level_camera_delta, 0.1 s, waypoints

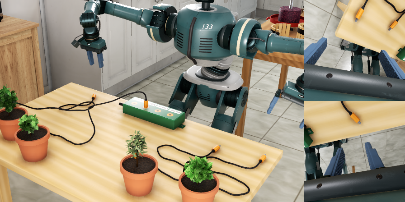R -237 681 1743, 9 98 15, -83 -1 56, 44. L 476 691 1278, -29 95 13, -91 -32 27, 110. Base. Camera 1613, 1 44 90, 100 -1 0

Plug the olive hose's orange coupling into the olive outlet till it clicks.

R500500500499500501500 L492511502502502503500 B500500500
